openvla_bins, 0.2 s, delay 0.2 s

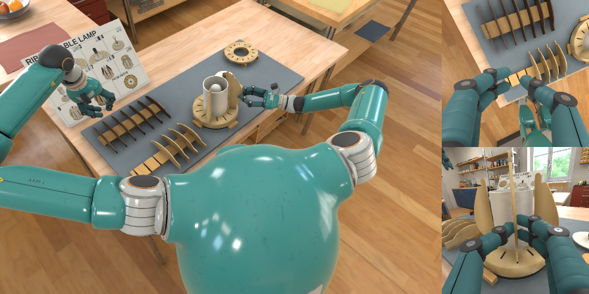R 86 -209 1162, -98 -19 8, 19 -79 59, 0, tips 0 -8 145, 12 8 147, -12 8 146. L -362 -116 886, 8 36 93, 92 -37 7, 13, tips 0 15 146, 12 -15 147, -12 -15 147. Base. Camera 953, 2 -59 -81

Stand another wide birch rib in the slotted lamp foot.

128 130 131 128 128 128 0 128 128 128 128 128 128 128 128 128 128 128 128 128 128 128 25 128 128 128 128 128 128 128 128 128 128 128 128
